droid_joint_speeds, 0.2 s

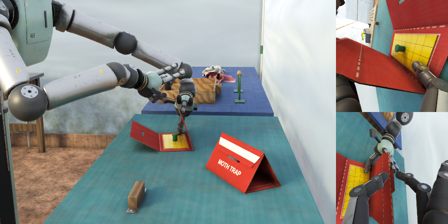R joints 37 35 -51 109 -33 -15 82, 572 60 1014, 44 82 -37, 56 7 82, 14, tips 0 -17 145, 23 97 134, 0 15 147, -23 97 134. L joints 64 28 -89 38 -52 64 24, 621 128 882, -5 -94 -35, -17 35 -92, 82, tips 0 51 145, 23 -102 129, 0 -49 146, -23 -103 129. Torso joints 787. Base. Camera 767 -1473 1319, -12 96 -24, 99 12 -2

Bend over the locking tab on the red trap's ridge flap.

[0.15, -0.13, -0.01, -0.22, -0.18, -0.01, 0.17, 0.90, 0.000, 0.000, 0.000, 0.000, 0.000, 0.000, 0.000, 0.000, 0.000, 0.000, 0.000, 0.000, 0.00, 0.00, 0.00, 0.00, 0.00, 0.00, 0.00, 0.29, 0.000, 0.000, 0.000, 0.000, 0.000, 0.000, 0.000, 0.005, 0.004, 0.000, 0.000, 0.000, 0.000, 0.000, 0.000, 0.00]
